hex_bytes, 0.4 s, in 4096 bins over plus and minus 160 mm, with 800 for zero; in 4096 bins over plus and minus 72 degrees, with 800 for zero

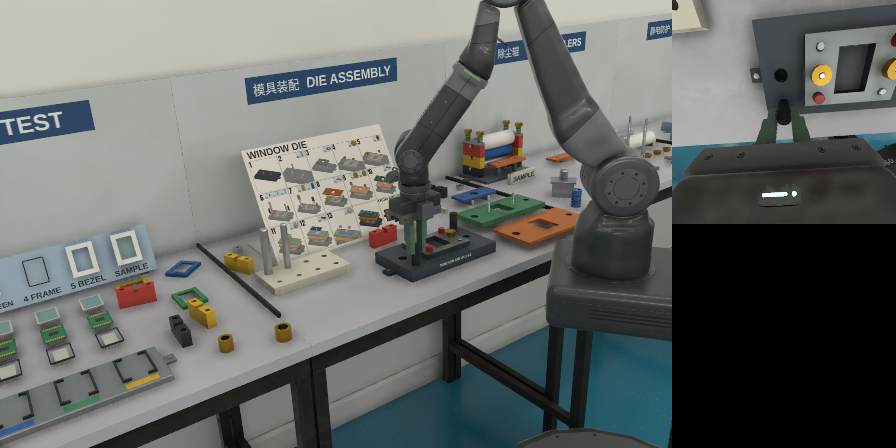R 142 528 1219, 0 100 0, 85 0 53, 19. Base. Camera 600, -2 35 94, 100 7 0

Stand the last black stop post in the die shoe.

7FF80180B800804800B58800800800
